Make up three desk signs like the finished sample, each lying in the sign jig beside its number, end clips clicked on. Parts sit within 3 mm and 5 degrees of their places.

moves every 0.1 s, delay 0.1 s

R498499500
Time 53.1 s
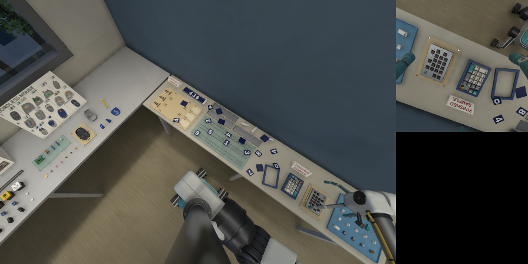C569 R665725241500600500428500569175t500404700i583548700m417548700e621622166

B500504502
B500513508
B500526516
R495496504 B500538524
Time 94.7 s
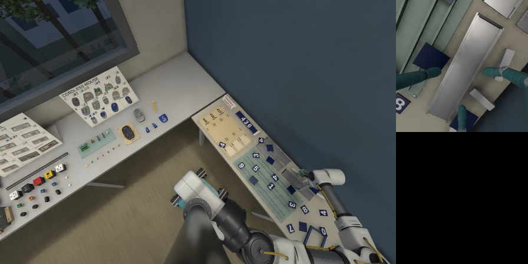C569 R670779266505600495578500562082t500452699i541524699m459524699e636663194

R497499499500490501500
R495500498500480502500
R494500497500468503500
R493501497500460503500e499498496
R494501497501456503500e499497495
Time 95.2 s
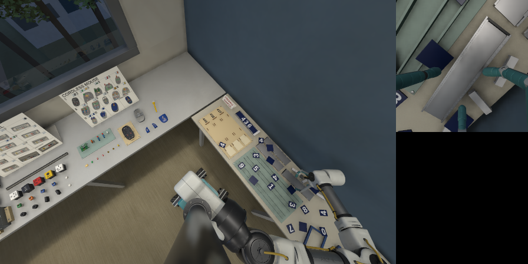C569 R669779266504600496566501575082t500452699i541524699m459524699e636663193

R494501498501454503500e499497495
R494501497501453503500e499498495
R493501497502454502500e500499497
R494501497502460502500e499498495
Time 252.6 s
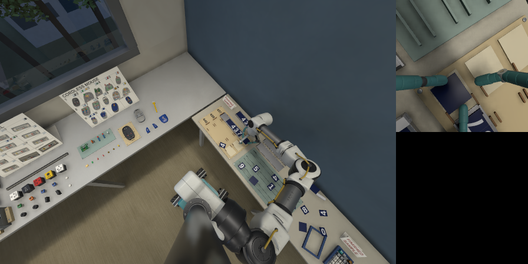C569 R584787340482597483411491545049t500468679i525514679m474518679e613677271

R499495500t500498505i501501505m499501505
R499492500t500497507i502501507m498501507
R498491499t500497508i502501508m497501508
R498490499501500500500t500498508i502501507m497502509
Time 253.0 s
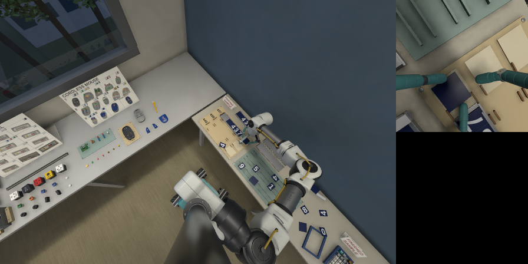C569 R584786340482597483411491545054t500465686i527516685m473519685e613677270

R498491497507500499500t500499504m497502507
R498493495514501499500e525490472
R498495493519501499500m498501502
R496496493520502500500t500499500i502501500m499500499
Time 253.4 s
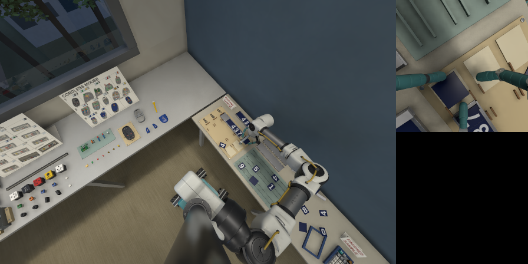C569 R585784339483598492411489544059t500463691i529517691m469521693e617674266

R491498500515501500500t500498500i503502500m498499498
R487500509509501500500i504502500
R484500515m498500499
R484500517t500499500i502501501
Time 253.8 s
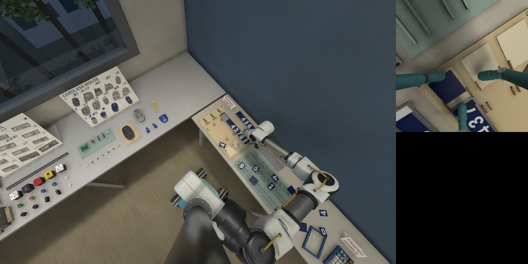C569 R581783342483598508412482543063t500462691i533519691m467520692e623674259

R488500512m499500500
hold
hold
R498500501
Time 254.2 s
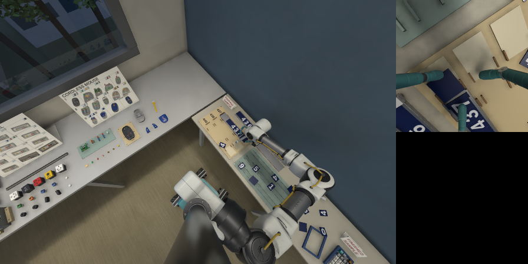C569 R579783345484598508412482543067t500458691i534519692m466520691e621674261

hold
Rt500504500
R500500498
R503500494
R505497493t500505500
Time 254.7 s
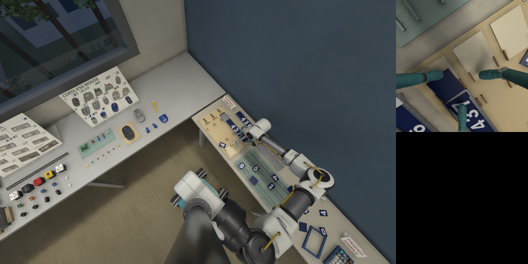C569 R579783345484598508412482543066t500459692i534519692m466520691e621674260

R507492495501500501500
R506489499t500500501
Rt500498500
Rt500498500
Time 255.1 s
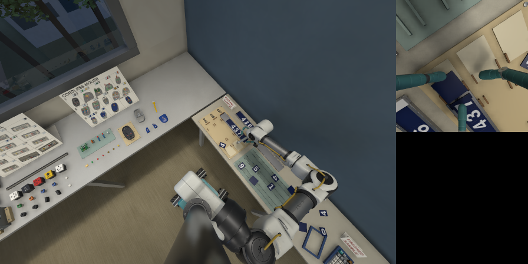C569 R581781344483598509412481543064t500463692i534519692m466520691e623673258

hold
Rt500499500
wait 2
R490501513e491500514
R483502524499500499500
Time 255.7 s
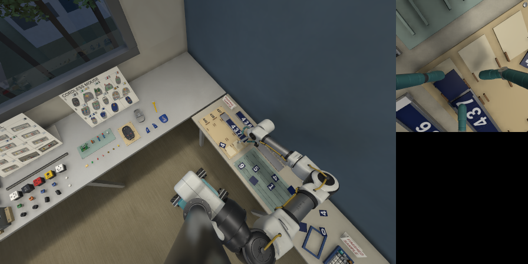C569 R582780344483598509412480543066t500461692i534519692m466520691e623673258

R482505525
R488507516
R495506505
hold
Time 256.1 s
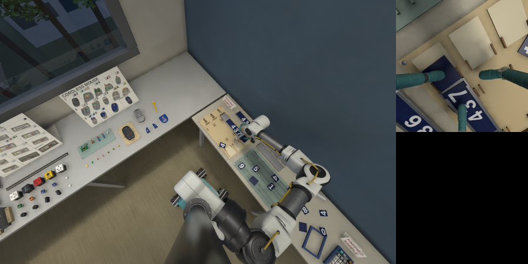C569 R578783350483598508412482543066t500461692i534519692m466520691e619674264

R503501496
R506501493
R506501493
R504500495
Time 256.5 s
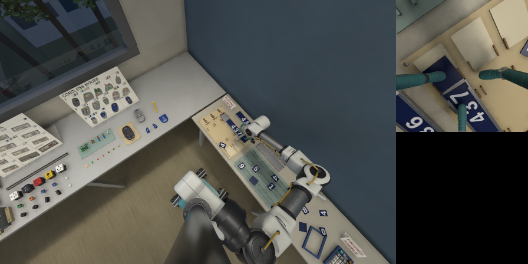C569 R579783349484598508412482543064t500463691i534519692m466520691e619674264

R501497497t500497501
R501495496
R507495485t500497500
R513496474t500499500
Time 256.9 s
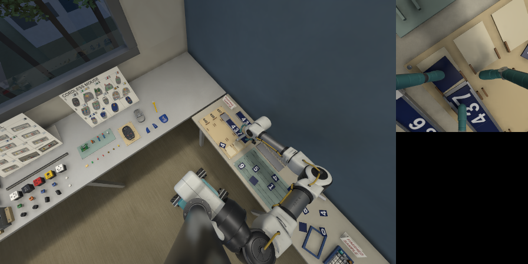C569 R580782348484598508412482543066t500460692i534519692m466520691e620674263

R512498474t500501500
R506500483t500501500
R500502493
R496503499
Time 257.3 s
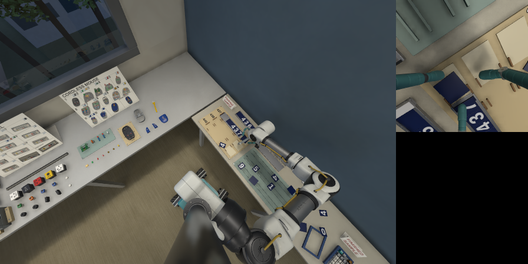C569 R583782342483598508412481543066t500460692i534519692m466520691e624673257

R494503502
R491502506
R489501510e493501511
R488500513e492500513
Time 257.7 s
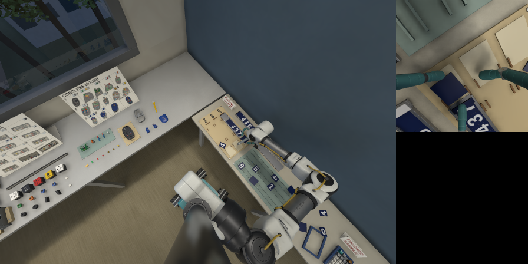C569 R581783342483598508412481543066t500460692i534519692m466520691e623674257

R491499510
R494499506
hold
Rt500502500
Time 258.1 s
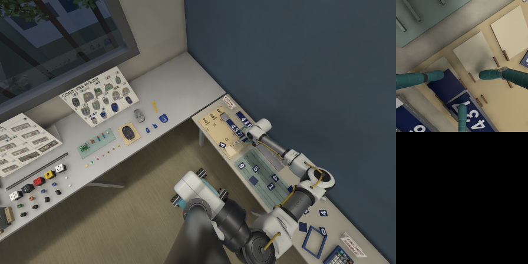C569 R579783345484598508412482543067t500459692i534519692m466520691e621674261

hold
Rt500503500
R499499499
R501499496t500504500
R503497496
R503495499501500501500t500503499
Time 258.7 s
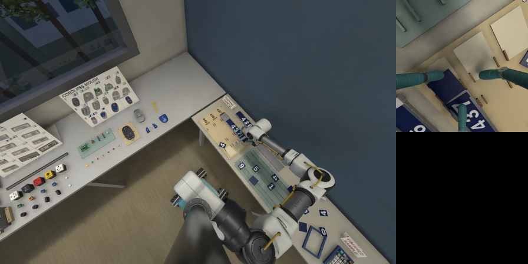C569 R579783345484598508412482543066t500460692i534519692m466520691e621674261

R497493510t500500499
R485495525t500498500
R480499531
R482504524
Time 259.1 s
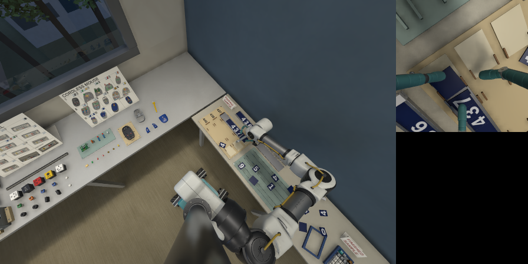C569 R579781347483598509412481543065t500462691i534519692m466520691e621674262

R490505513
hold
R500501499
R503501497
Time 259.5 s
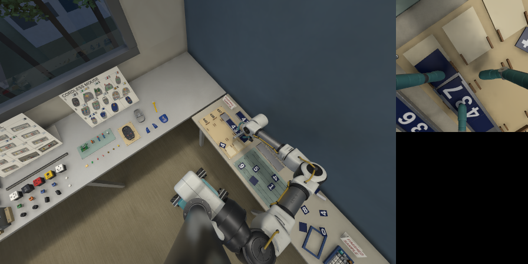C569 R575783353483598508412481543065t500461691i534519692m466520691e617676267

R504501496
R504501497t500498501
R502501500t500497501
R498501504t500496501
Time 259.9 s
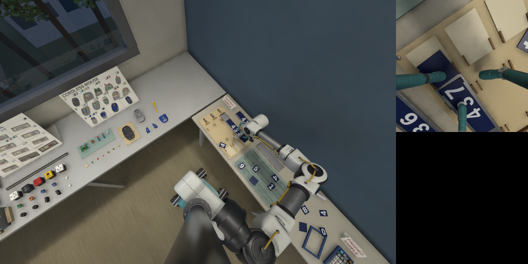C569 R576783352483598509412481543064t500463691i534519692m466520691e617676266

R495501508t500495501
R493501509t500495501e493500509
R493499508
R494497505t500498501
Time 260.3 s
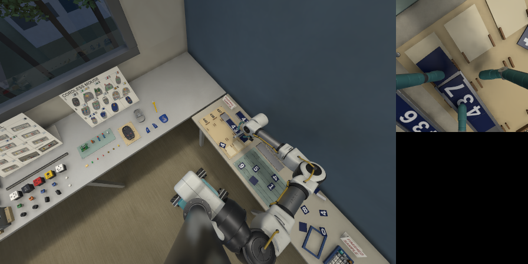C569 R576783354483598509412481544066t500460691i534519692m466520691e616676268

R501496493
R511496475t500501501
R518496466t500502500
R516498468t500502499
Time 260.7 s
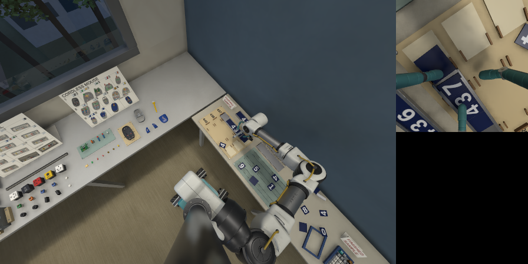C569 R576782353483598508412481543067t500458692i534519692m466520691e617674266

R510500478t500502499
R503502488
R500503495
R498503497
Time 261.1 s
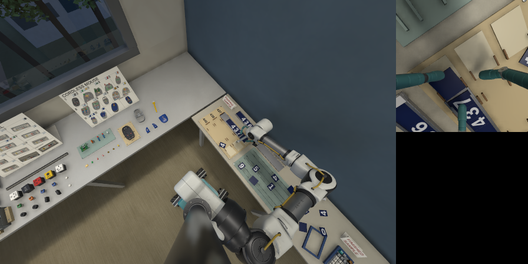C569 R580782345483598509412480543066t500461692i534519692m466520691e622674259

hold
R499501499
hold
hold
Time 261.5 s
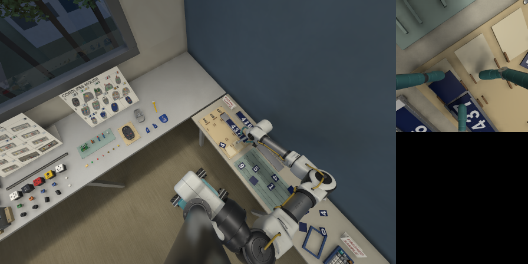C569 R580783344483598509412481543065t500461692i534519692m466520691e622674259

R499499499
R500498499
R501495500
R501492505
R499492522e490495517
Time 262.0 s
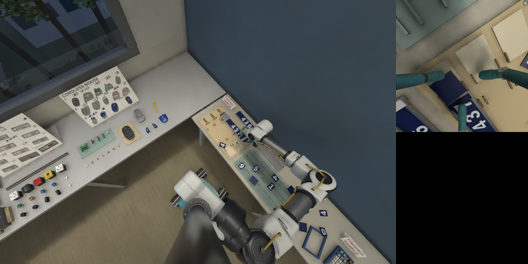C569 R581782344483598509412481543065t500461692i534519692m466520691e623674259

R497493541
R493497554
R491501556
R491505542
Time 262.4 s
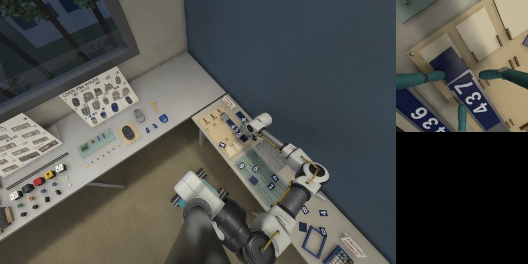C569 R579781358482598508412480543065t500461692i534519692m466520691e614675270

R493507525
R496506510
R497505502
R496503499
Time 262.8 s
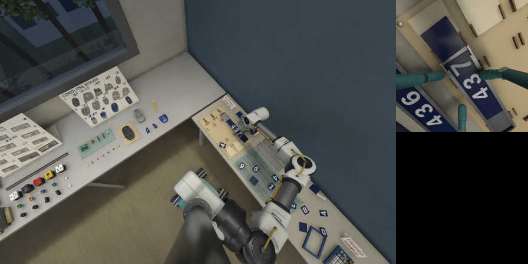C569 R578783364482598508412481543065t500461692i534519692m466520691e609677274

R495501497
hold
hold
R500498501
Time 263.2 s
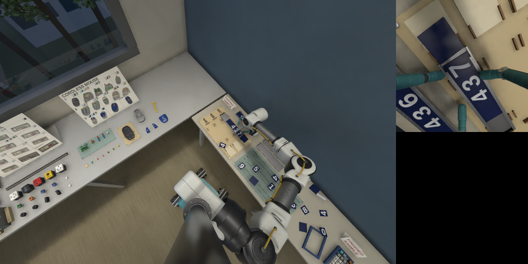C569 R577784364483598509412481543066t500461692i534519692m466520691e609677274

R501498502
R502494500
R503490494
R505489476e520489482
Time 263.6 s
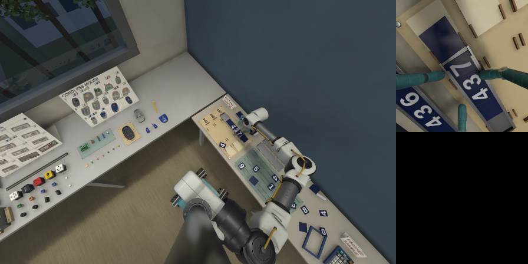C569 R578783364483598509412481543065t500461692i534519692m466520691e609677274

R507491457e532486467
R507496444
R507499444
R503501459
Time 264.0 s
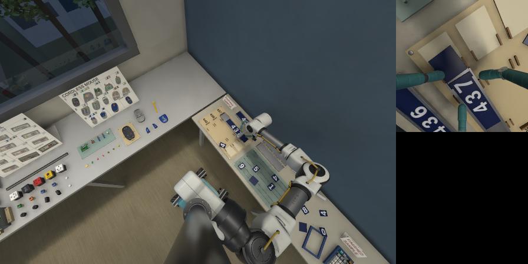C569 R581781349483598509412481543065t500461692i534519692m466520691e620673262

hold
hold
hold
hold
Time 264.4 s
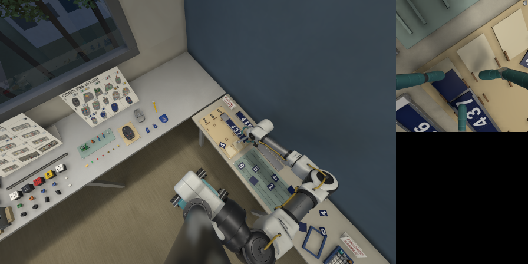C569 R581781344483598509412481543065t500461692i534519692m466520691e623673259

R499499500
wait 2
R499500499
R499502498
R499503497
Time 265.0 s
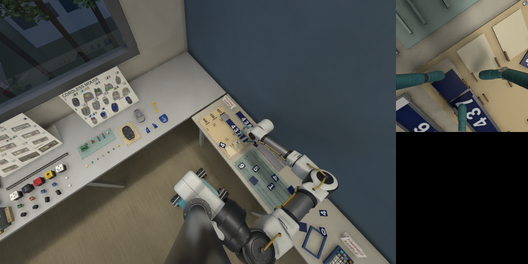C569 R581781344483598509412481543065t500461692i534519692m466520691e623673259

R499504496
R497504499
R492503504
R491501508
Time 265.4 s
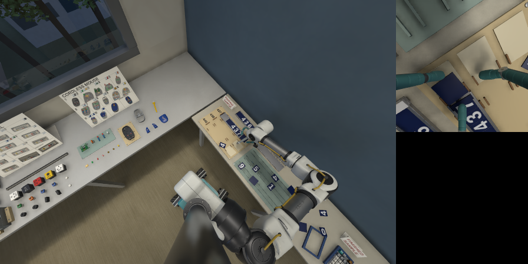C569 R581783343483598509412481543065t500461692i534519692m466520691e623674258

R492500507
hold
hold
hold
